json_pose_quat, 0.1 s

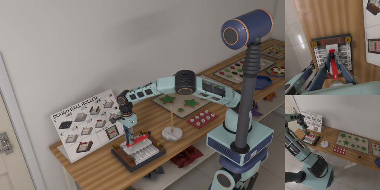R 428 427 127, 0 1 -100, 100 6 0, 16. Base. Camera -660 1147 1210, 68 -52 -52, -64 -77 -6
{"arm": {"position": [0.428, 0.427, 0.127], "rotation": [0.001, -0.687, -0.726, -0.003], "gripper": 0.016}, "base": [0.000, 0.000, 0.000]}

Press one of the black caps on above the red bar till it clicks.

{"arm": {"position": [0.427, 0.428, 0.131], "rotation": [0.001, -0.687, -0.727, -0.003], "gripper": 0.007}}
